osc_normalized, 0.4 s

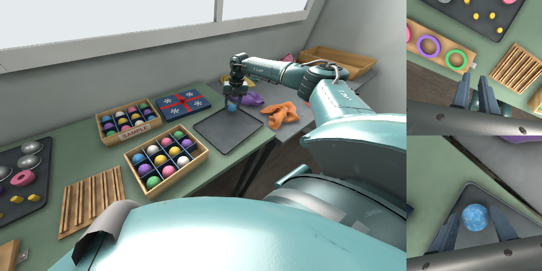R 536 -458 38, -1 -1 -100, -56 -83 2, 52. L 370 379 224, 0 0 -100, 33 -94 0, 15. Base. Head -29 48. Camera 99 -39 457, 58 -33 -74, -49 -87 0

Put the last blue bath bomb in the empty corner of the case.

[-0.002, -0.002, -0.024, 0.000, 0.000, 0.000, 0.24, 0.000, 0.000, 0.000, 0.000, 0.000, 0.000, 0.73, 0.000, 0.000, 0.000, 0.000, 0.000]
